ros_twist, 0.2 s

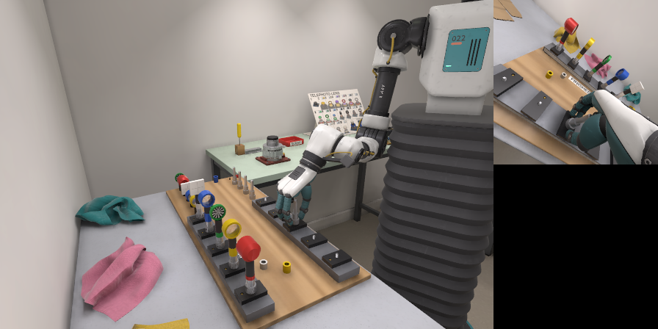R 467 -309 64, -1 -1 -100, 88 -48 0, 26, tips 14 26 124, 24 67 126, 6 67 125, -10 40 62, -22 40 55. Base. Camera 1088 -24 459, -77 -54 -34, -56 83 -4

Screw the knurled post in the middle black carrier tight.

twist: {linear: {x: 0.000, y: 0.005, z: -0.004}, angular: {x: 0.02, y: -0.02, z: 1.97}}
gripper: {position: 0.026}
thumb: {thumb_x: 0.000, thumb_y: 0.000, thumb_z: 0.000}
index: {index_x: 0.000, index_y: 0.000, index_z: 0.000}
middle: {middle_x: 0.000, middle_y: 0.000, middle_z: 0.000}
ring: {ring_x: 0.000, ring_y: 0.000, ring_z: 0.008}
little: {little_x: 0.001, little_y: -0.008, little_z: 0.006}
cmd_vel: {linear: {x: 0.000, y: 0.000}, angular: {z: 0.00}}
